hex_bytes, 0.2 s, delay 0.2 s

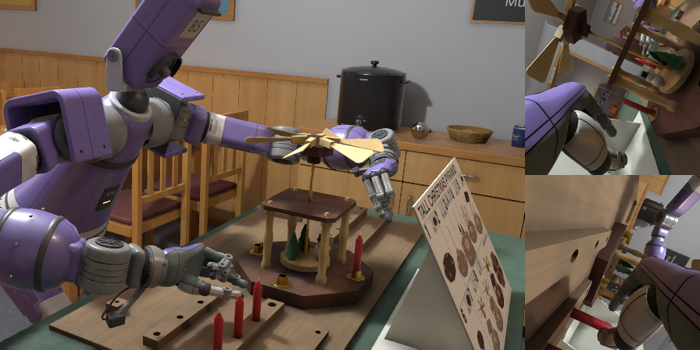R -16 405 821, 96 26 -11, 12 0 99, 15, tips 15 26 124, 15 67 125, 6 43 74, -10 41 66. L 282 350 1098, 22 75 -62, 55 44 71, 13, tips 15 -27 124, 15 -66 126, 6 -44 74, -10 -40 66. Base. Camera 485, 2 25 97, 100 -6 0

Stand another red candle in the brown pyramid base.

808810871800800800D8A800800800800800800800800800800800800800800800800800800DED800800800800800800800800800800800800800800800
